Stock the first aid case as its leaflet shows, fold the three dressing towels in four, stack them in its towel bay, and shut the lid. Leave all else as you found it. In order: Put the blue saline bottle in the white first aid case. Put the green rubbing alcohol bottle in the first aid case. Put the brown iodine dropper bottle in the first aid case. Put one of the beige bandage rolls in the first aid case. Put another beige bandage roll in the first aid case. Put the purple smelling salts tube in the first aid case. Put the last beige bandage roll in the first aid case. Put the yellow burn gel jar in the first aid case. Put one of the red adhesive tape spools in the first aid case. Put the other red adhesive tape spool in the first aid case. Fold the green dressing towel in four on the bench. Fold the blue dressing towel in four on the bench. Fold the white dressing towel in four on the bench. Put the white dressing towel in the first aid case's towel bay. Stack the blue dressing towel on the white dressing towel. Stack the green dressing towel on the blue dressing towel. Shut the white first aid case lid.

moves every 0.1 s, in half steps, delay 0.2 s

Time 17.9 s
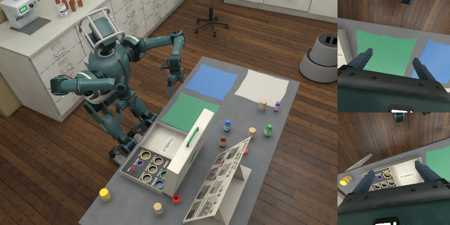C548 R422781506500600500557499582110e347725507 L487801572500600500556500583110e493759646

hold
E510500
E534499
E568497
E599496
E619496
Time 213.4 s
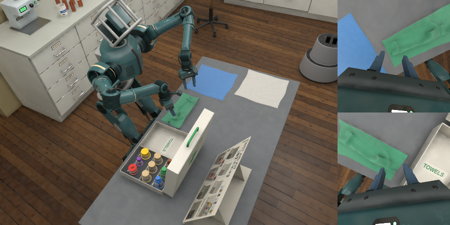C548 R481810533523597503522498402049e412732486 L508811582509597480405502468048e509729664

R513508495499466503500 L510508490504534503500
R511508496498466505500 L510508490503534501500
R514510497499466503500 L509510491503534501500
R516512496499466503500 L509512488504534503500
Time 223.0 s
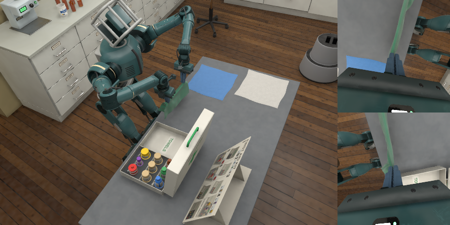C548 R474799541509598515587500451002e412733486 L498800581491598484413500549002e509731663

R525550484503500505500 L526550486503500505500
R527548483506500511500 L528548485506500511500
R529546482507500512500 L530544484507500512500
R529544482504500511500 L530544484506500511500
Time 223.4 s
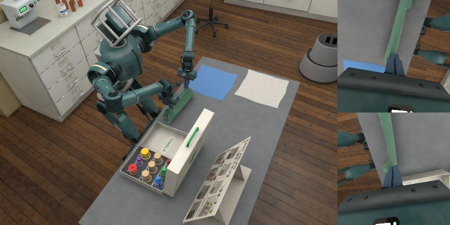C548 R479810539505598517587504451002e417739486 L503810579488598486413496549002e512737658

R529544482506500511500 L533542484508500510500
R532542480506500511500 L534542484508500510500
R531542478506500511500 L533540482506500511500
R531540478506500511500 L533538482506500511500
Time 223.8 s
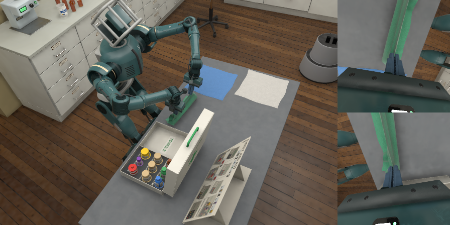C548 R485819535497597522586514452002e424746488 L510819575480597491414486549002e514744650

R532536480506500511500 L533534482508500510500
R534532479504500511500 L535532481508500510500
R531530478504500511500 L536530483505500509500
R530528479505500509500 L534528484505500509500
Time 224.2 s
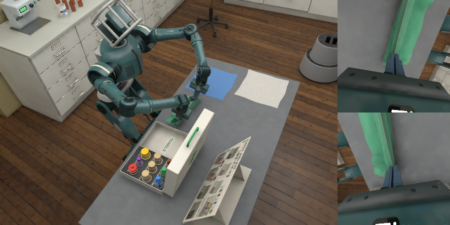C548 R493826531489596527585523453002e431753493 L517827571472596496415477548002e514752641

R524524482504500507500 L526522486507500508500
R518518488503500505500 L520518491505500504500
R510510492 L511510496503500501500
R503506496499500503500 L504504500
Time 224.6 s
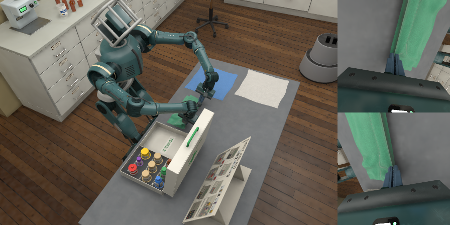C548 R498831528483594530583529453002e436758497 L522832568466594499417470547002e512757634

hold
hold
R499502498
R501502497500500500516 L503502501500500500516
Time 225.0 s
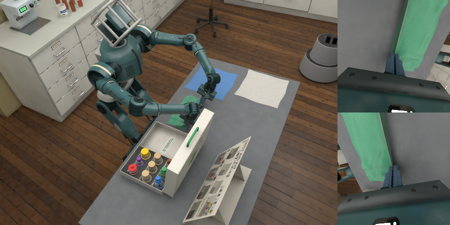C548 R500832527482594530583531453002e438760499 L524833567465594500417469547002e512759632

R504502495 L506502499
R505498497499500498518 L508498498500500500515
R504488500498500496500 L504488498498500496500
R502474499496500493508 L502476499496500493508
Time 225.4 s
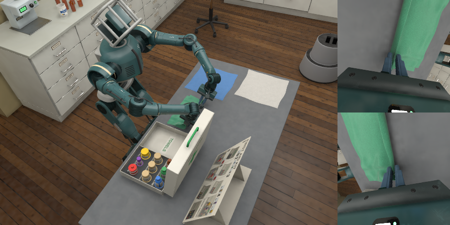C548 R500832526482594530583531453018e438760499 L524833567465594499417469547020e512759631

R502464499494500489500 L501466502494500489500
R503462501492502490505 L499462503493496488506
R503466501491510491500e485464490 L494466506494490489500e505460534
R501472502492516493503e485468490 L490472508495482491500
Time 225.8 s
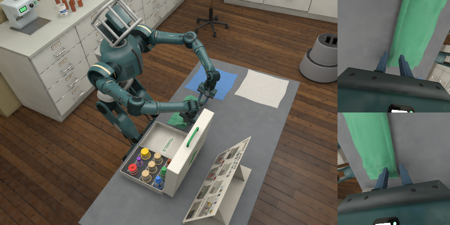C548 R501826526488596527584524452035e435754496 L525827567471596496415476547034e513753637

R501480502493522495500e486474492 L489478508495474491500
R501484502491526496503 L487482509495470491505
R501484502490526499500 L483484511495468491500
R501484502490526499500 L482482510495468491503
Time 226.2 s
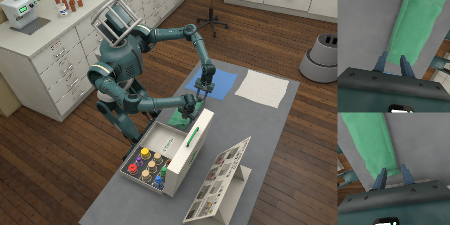C548 R501821526495597522580517442038e433749495 L523822568478597490408483537036e513747643

R501484502491526496500 L485482510496470493500
R499484503491526496505 L485482510496470493500
R499484503492526498500 L483484511495470491500
R500484504492524498500 L484484513495470491505
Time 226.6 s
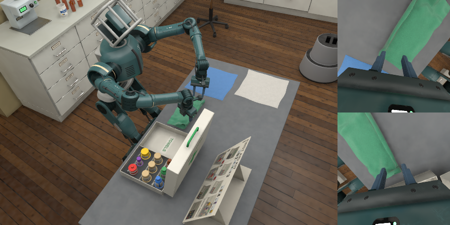C548 R501817527502599514564509424046e431743494 L519817571489598481401491511044e513739652

R499484503492524498500 L485484510496472493500
R501486502492522498504 L487486509498474492500
R501490502495516498500 L490490508497480495500
R500494500496510497500 L494494506499488498500e493482504
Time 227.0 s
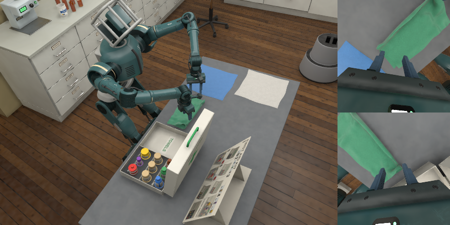C548 R501814527507600507549503413050e430738495 L516814573500597477401498489049e511733657

hold
hold
L500500500500500500500
hold
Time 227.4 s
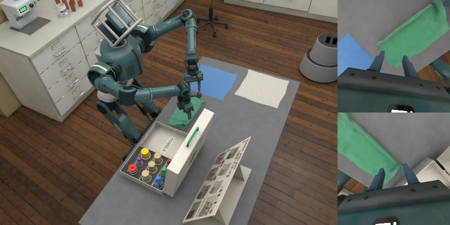C548 R501813527509600504543500410050e430737495 L515812574504597476402500481049e510731657

hold
R503502505499506503500 L495504498499494498500
R505506509499514507500 L486506499495488496500
R507508512499520510500 L476510497491482496500
R509510516497526511500 L471512497491476496500
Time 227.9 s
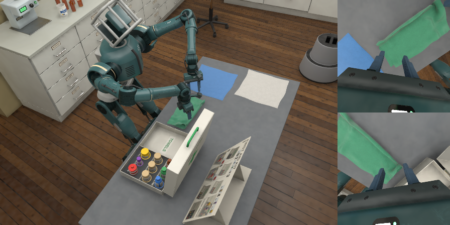C548 R501813528507600503540500408050e432737497 L514813574506597476402500478049e509730657

R510512518498528513500e531500531 L470514498491474496500e500498496
R511514519500530512500e532502533 L467514498488472495500e505510497
R511512519498532513500 L467514498488470495500e505508493
R511512519498532513500 L467514498488470495500
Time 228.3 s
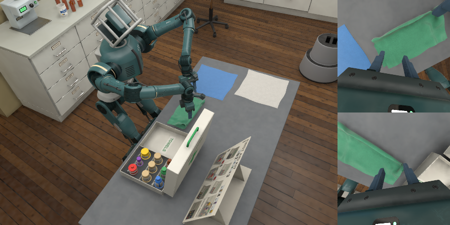C548 R503815531500600501524501403050e437737502 L508815574513595471407502464049e509729656

R509512520498530513500 L468514495488472495500
R509514520500530513500 L468516492488472495500
R511516524500530512500 L470518487491470496500
R511520528500532509500 L472520481494470497500
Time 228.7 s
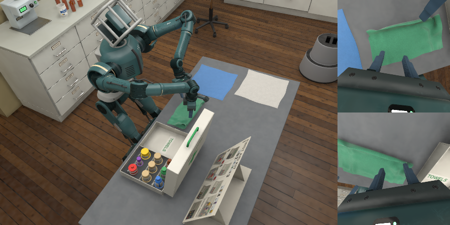C548 R505818536490599501496501400050e445741510 L500819573525591466419501442049e510732651

R511524533501534506500 L476524472496470497500
R509526534501534506500 L479526466497468499500e493522424
R510528535501532506500 L479526466498468501500
R511528533501530506500 L480526468500472500500
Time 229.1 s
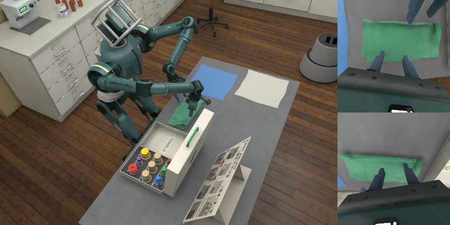C548 R508822541485599504475500403050e449744515 L494823569534589469432500427049e511736641

R507526526503524505500 L487524475499480498500
R504524516501516502500 L491520484499486498500
R503522510500506500500 L495518491
R500522504 L497518495
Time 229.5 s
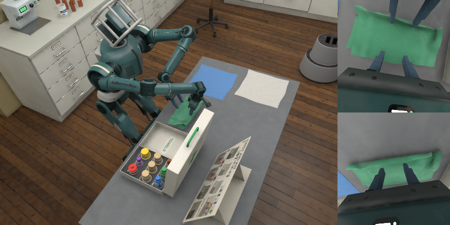C548 R510828549482598510452500412050e452750520 L490829561541588476449500414049e508743625

R499520503 L501518497
R500518500 L502518499
R500516500500500500500 L502514499
R500512500 L500510500
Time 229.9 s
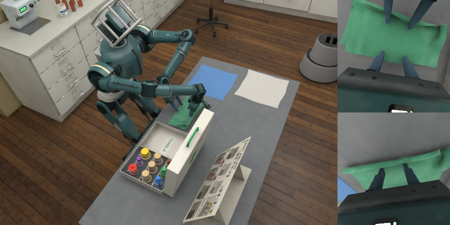C548 R510833550482598510451500413050e453753521 L490833560541588477451500413049e508746623

hold
hold
L502496499501500502500
R499508498 L504490498
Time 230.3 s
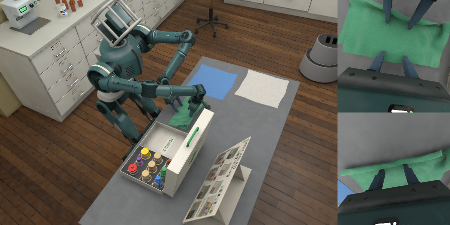C548 R510834550482598510451500413050e453753522 L490834560542588477451500413049e508746623

L514490492e500488504
L523496488e498490501
L518508490
L507516496
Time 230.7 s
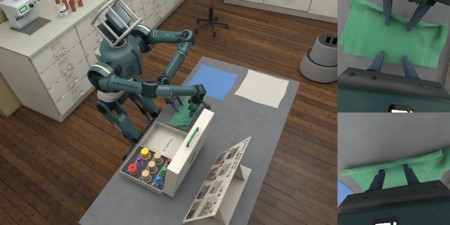C548 R510834550482598510451499413050e453753521 L491833560541588477451500413049e508745623

L502512499
R500508500
hold
R500508500502500499494 L501508502500500500495
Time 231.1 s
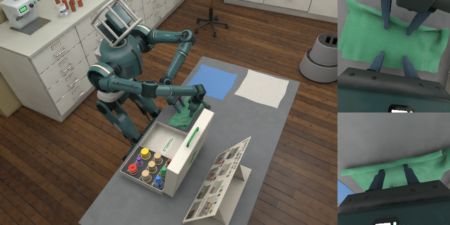C548 R510834550482598510451500413050e453753521 L494834558541588477451500413049e508746623

hold
hold
hold
L500508500
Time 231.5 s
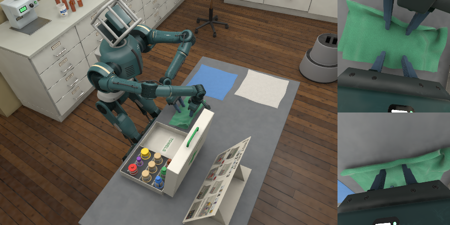C548 R510834550482598510451500413045e453753521 L494834558541588476451500413044e508746623

hold
hold
hold
hold
hold
hold
hold
hold
hold
hold
hold
hold
hold
hold
hold
hold
hold
L501508502501500502500
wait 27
R500508500501500502493 L500508500501500502494
hold
hold
hold
hold
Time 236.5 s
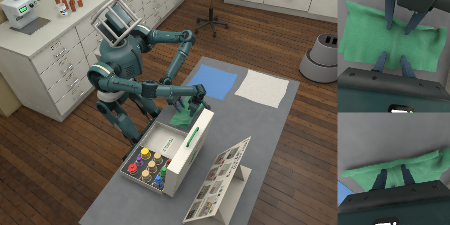C548 R510834549482598509451499413038e453754522 L494834558541588477451500413038e508746623

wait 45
R499506503502498499494 L501508502500500500494
hold
hold
L499508503501500502497
hold
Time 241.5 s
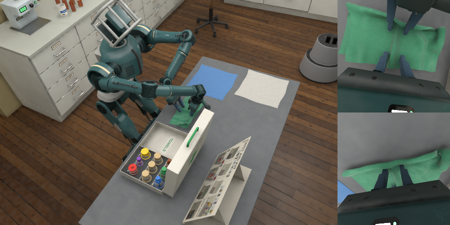C548 R510834550482598509451499413032e453753521 L494834558542588476451500413032e508746623

hold
R500508500502500499494 L500508500501500502496
hold
hold
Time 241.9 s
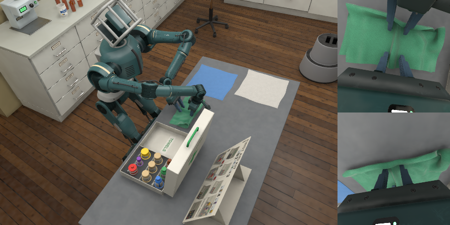C548 R510834549482598510451500413027e453753521 L494834558541588476451500413026e508746623

hold
R499506503501500502494 L499508503501500502494
hold
hold
hold
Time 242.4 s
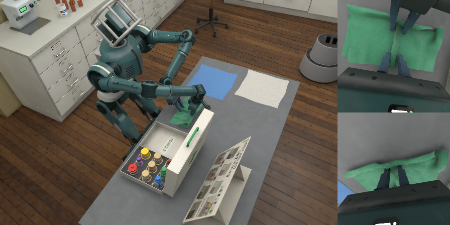C548 R510834550482598510451499413021e453753521 L494834558541588476451500413020e508746623

R500508500502500499493 L500508500503500501494
hold
hold
hold
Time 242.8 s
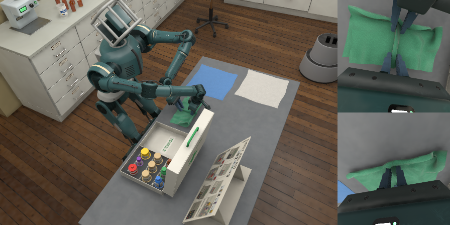C548 R510834550482598510451500413015e453753521 L494834558541588477451500413014e508746623

R501506502500500500494 L499508503500500500494
hold
hold
hold
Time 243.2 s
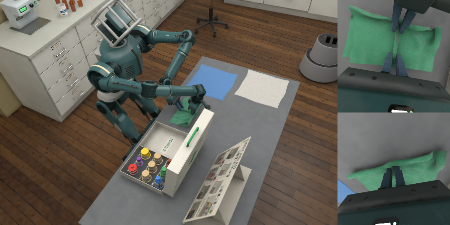C548 R510834550482598510451500413010e453753521 L494834558542588476451500413011e508746623

R499508498501500502495 L501508502501500502494
R499508498501500502495 L499508503501500502494
L498508501501500502495
R498512501 L498508501501500502495
L498508501501500502495
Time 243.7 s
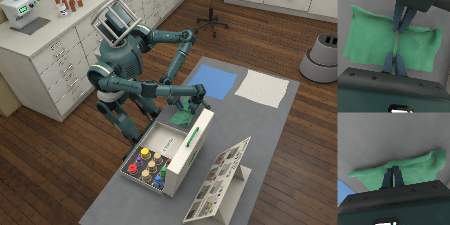C548 R510833550482598510451500413006e453753521 L494834558542588476451500413010e508746623

hold
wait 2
R498502501 L499496503
R499488503 L499484503
R501472502500498500490 L501468502
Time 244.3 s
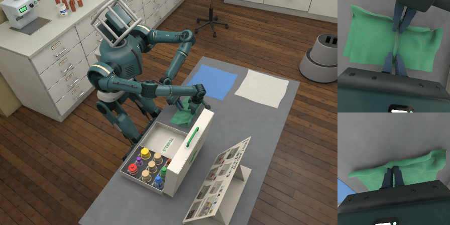C548 R510833550482598510451500413006e453753521 L494834559541588477451500413009e508746624

R502460504 L502456504
R503448505 L503450505e498462517
R503446505 L502448508
R506442506 L502444508
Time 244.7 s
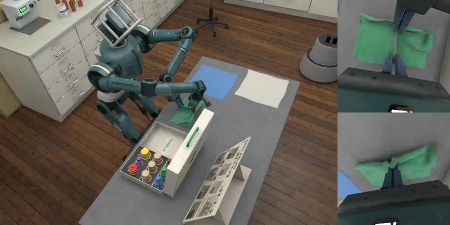C548 R510825551482598510452500413003e452748521 L494825559541588477451500413009e508740627

R506440506 L504440507
R507438508 L505438509
R506436511 L504438511
R506438511 L503438510e492462527
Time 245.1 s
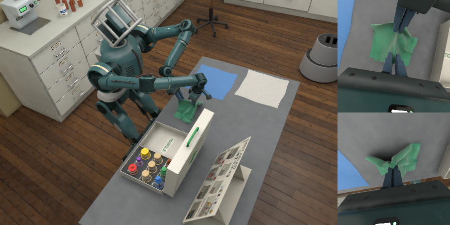C548 R511813552482598510451500413003e452743522 L495813561541588476451500413009e507734631

R505444509 L505444509e490464524
R506454506 L504454507
R505466504 L503466505
R503482501 L502484504
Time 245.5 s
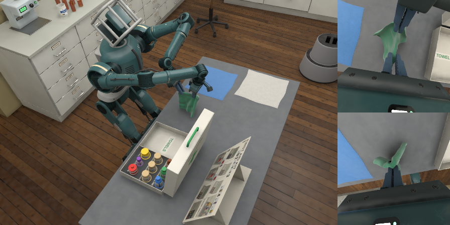C548 R512799554482598510451500413003e451736525 L496799563541588476451500413009e506725639

R502494499502500499500
hold
R500502500500500500500
hold
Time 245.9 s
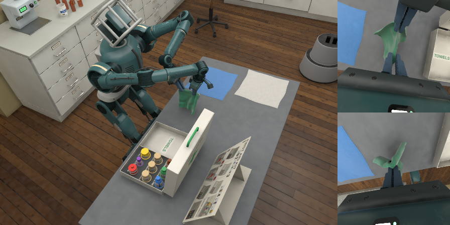C548 R513796555482598510451500413003e451735525 L497797563541588477451500413009e506724640

hold
hold
hold
hold
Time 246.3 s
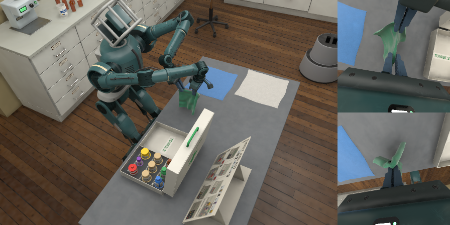C548 R512796555482598510451500413003e451735525 L497797563541588477451500413009e506724640

hold
hold
hold
hold
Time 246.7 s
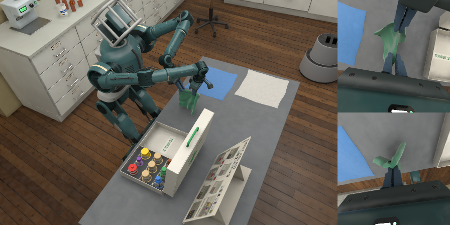C548 R512797555482598510451500413003e451735525 L496797563541588477451500413009e506724640

hold
hold
hold
hold
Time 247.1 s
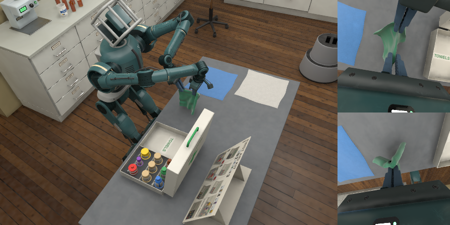C548 R512797555482598510451500413003e451735525 L496797563541588477451500413009e506724640

hold
hold
hold
hold
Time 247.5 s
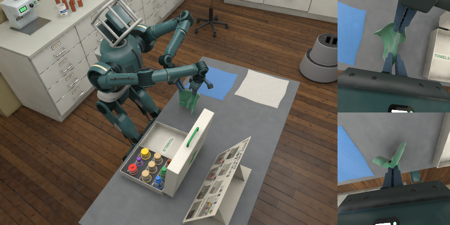C548 R512797555482598510451500413003e451735525 L496797563541588477451500413009e506724640

hold
hold
R502504504505500497500 L500502504507500496500
R507506508514500492500 L505506509514500492500
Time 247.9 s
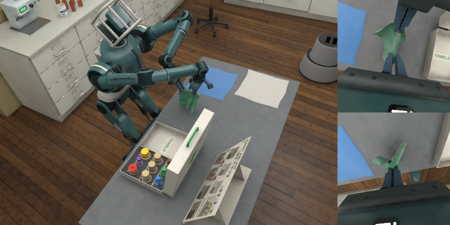C548 R512797555482598510451500413003e451735525 L497797563541588477451500413009e506724640

R508510511521500488500 L507510512521500488500
R510512515524502485500 L509514516526500486500
R510512515527502483500e482510459 L507514517528500485500
R508514510529500482500 L504516511528500485500
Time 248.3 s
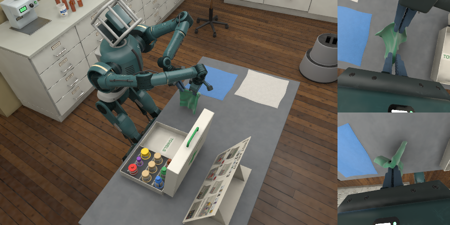C548 R514798557488597522452513413003e450737521 L498799565547587487451514414009e504723636

R502520499524500485500 L498522501525500487500
R495524487518500490500 L491526487518500490500
R486526474511500494500 L483528473510500497500
R479528461 L478528464
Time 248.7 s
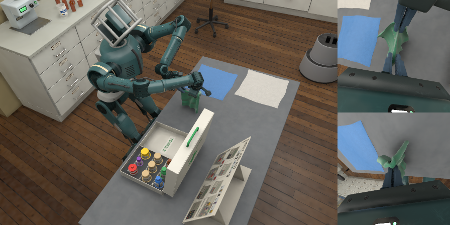C548 R514803557499591541454536418003e445742509 L498804566557582505454536419009e499723622

R478530455 L475530459500500500500
R476530456 L474530457
R477528458 L475530459
R478528460 L476530461
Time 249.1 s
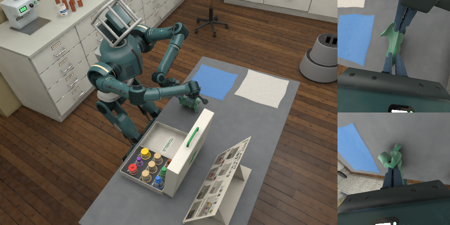C548 R509810549500590543455538419003e439745501 L493810557558582506455538419009e495729611

R479530461 L477530462
R480532463 L475532463
R482532462 L478532464
R480532463 L478534464
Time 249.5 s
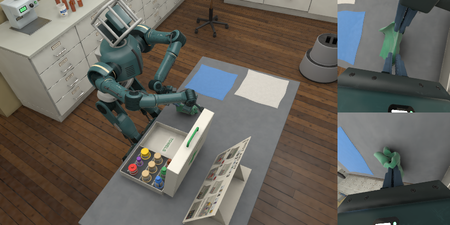C548 R504816540500590543455538419003e434748496 L489816549558581506455538419009e491735602

R481532465 L477534462
R481532465 L478532464e486548474
R481530465 L479530466e493562479
R482530467497502499500 L480530468e489558481
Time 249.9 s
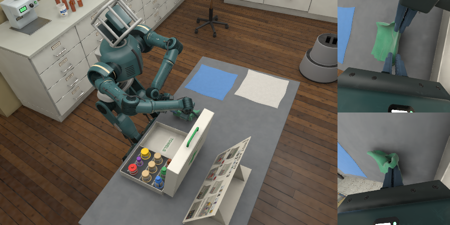C548 R500823532500590543455538419003e430751492 L484823541558582506455538419009e486743595

R483528468 L480530468e486554483
R484526470500500500500 L481528469e485552485
R488520474 L485522476
R490516482 L489516483
